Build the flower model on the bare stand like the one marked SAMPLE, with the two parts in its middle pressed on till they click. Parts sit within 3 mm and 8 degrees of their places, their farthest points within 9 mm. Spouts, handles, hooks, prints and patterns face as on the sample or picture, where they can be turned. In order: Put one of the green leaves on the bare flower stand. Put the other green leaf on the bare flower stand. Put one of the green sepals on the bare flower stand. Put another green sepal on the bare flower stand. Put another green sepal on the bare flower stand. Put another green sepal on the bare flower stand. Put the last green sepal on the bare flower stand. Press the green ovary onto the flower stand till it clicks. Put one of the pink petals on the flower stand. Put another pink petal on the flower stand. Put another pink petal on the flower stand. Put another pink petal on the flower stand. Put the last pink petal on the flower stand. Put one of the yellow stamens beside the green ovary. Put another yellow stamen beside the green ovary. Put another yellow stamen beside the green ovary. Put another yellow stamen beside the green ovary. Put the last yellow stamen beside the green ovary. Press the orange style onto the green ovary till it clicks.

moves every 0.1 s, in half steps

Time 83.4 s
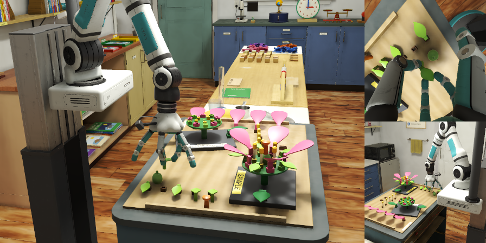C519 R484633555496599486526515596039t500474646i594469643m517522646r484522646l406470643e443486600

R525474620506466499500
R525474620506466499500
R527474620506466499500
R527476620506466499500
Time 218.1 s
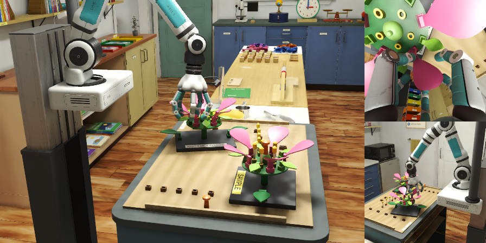C519 R504619614490598485447482417075t500455646i543486646m527537646r473537647l457486646e443481627

hold
R496500496
R496494496
R496494496t500498501
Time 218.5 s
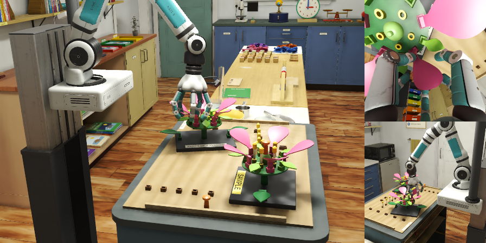C519 R504619614490598485447482417075t500455647i543486647m527537646r473537647l457485647e443481627

hold
hold
R498484498t500503499i498501499m499499500r501499500l502501499
R493468495t500506499i494502499m497496500r503496500l506502499
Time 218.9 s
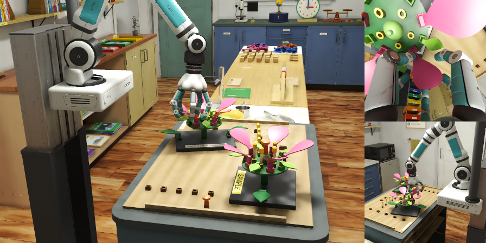C519 R504618614490598485447482417075t500454647i543486647m527537646r473537647l457486647e442480627

R478450484t500510500i491503500m495493500r505493500l509503500
R469440473t500511500i489504500m494491500r506491500l510504500
R501442458502506498500t500511500i489504500m493491500r507490500l511504500
R549456449504510498500t500511500i489504500m493491500r507490500l511504500
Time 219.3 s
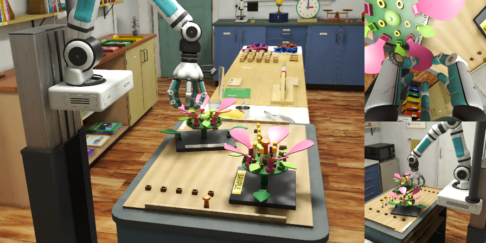C519 R501606608491599486446483418053t500467647i532490647m521528646r479528647l467489647e431477627

R589482450506512497500t500511500i489503500m493491500r507490500l511504500
R608506458506512495500t500511500i489504500m493490500r507490500l511504500
R615516462506512495500t500502499i496501499m498497499r502497499l504501499
R615514462505514493500t500509496i487504494m492489494r508489494l513504494
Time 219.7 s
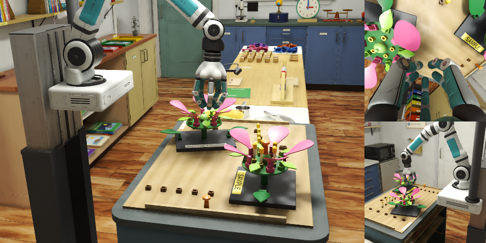C519 R523605599492599491438488422029t500478647i521493647m514519647r487518647l478493647e447483621

R613514462505514493500t500502500i498501500m499499500r502498500l502500500
R611518464505512493500t500503501i498501501m499498501r502498501l502501501
R607532468505514491500i502499503m501501503
R598550475505514491500t500506497i491503496m495493496r505493496l509503496
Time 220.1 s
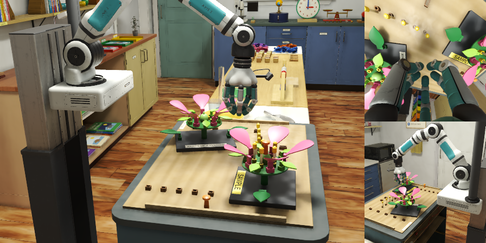C519 R548610592495600496430494429023t500481646i518494646m512516646r489515646l482494646e466496615

R572570492505514491500t500500501i500500501m500500501r500500501l500500501
R545580505505512491500t500499501i501500501m500500501r499501501l499499501
R523566510503508494500
R511544507502504496500l498499501
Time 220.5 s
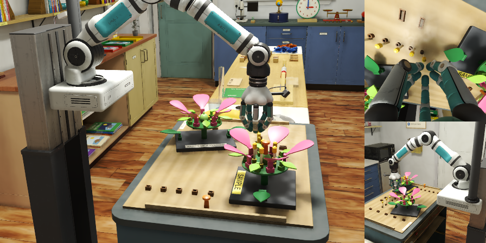C519 R560626592499600500424499435021t500482647i517495647m511515647r490514646l483494646e477508613

R502520504
hold
R498498500
hold
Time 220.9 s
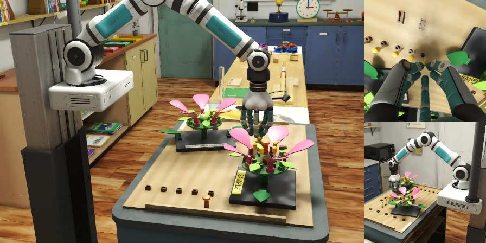C519 R561629592500600500424500435021t500481647i517495647m511515647r489515647l482494647e478509612

hold
hold
R498510498
R498522498
R498528498
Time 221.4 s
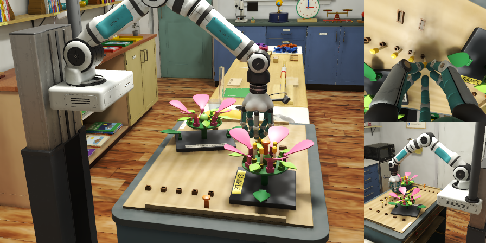C519 R561631592500600500424500435021t500481647i517495647m511515647r489515647l482494647e479511612

R496528498
R496526498
R498522498
R498512500
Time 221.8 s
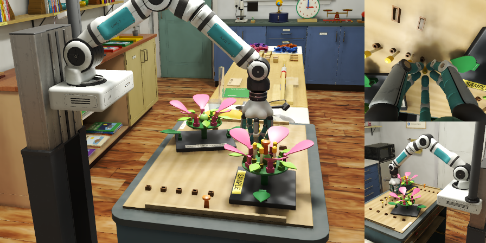C519 R561637592500600500424500435021t500481647i517495647m511515647r489515647l482494647e481514612

hold
hold
R498498498
Rt500502500i498501500m499498500r501498500l502501500
R498500498500502500500t500506500i495502500m497496500r503496500l505502500
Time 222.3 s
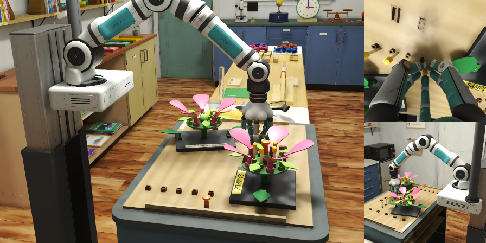C519 R561638592500600500424500435020t500482647i517495647m511514647r489514647l483494647e481514612

R496500498m497496500
Rt500506500i494502500m496495500r503496500l505502500
Rt500506500i494501500m496495500r503495500l506502500
Rt500502500i494502500m496495500r501499500
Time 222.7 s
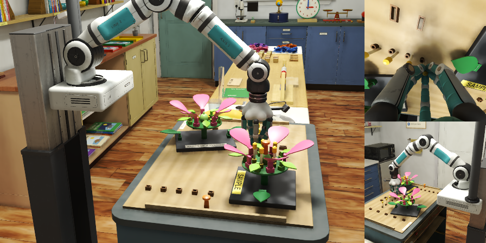C519 R561638592500600500423500436010t500488648i512496648m508511648r492511648l487496648e481514612

Rt500503498i495501497m497496497r503496497l505501497
R498494500t500508495i489503493m494491493r507491493l510503493
R498486500t500512492i484505488m491487488r510486489l516505488
R498476500m491486489
